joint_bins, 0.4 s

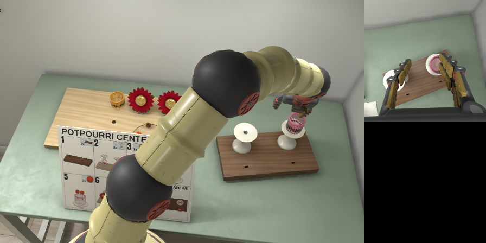R joints 45 30 13 86 28 33 121, 602 -479 224, 42 -6 -90, -14 -99 0, 70. Torso joints 250. Base. Camera -149 -169 1135, 59 3 -81, 8 -100 2

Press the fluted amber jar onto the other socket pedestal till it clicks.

108 108 132 145 134 135 107 136 128 128 128 128
